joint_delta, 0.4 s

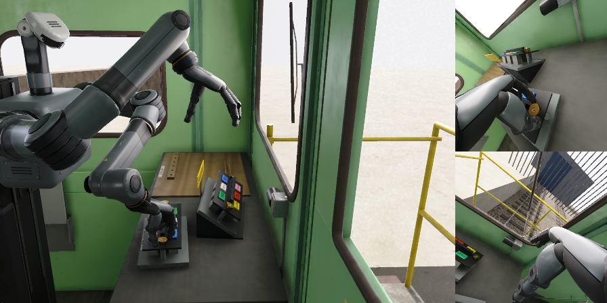R joints 81 65 -35 94 -107 100 -139, 561 -152 413, 0 0 -100, 100 0 0, 96, tips 17 -13 122, 29 106 123, 6 107 125, -18 107 121. L joints 101 -5 -93 80 88 -105 164, 427 -177 84, 0 1 -100, -47 -88 -1, 16, tips 17 -23 123, 25 -69 125, 6 -44 74, -13 -40 66. Torso joints 667. Base. Camera 655 -1095 639, -5 95 -31, 100 6 1

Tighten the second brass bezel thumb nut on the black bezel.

L511542478589431552408484t501487498i499515496m500500498r500500498 B500500500
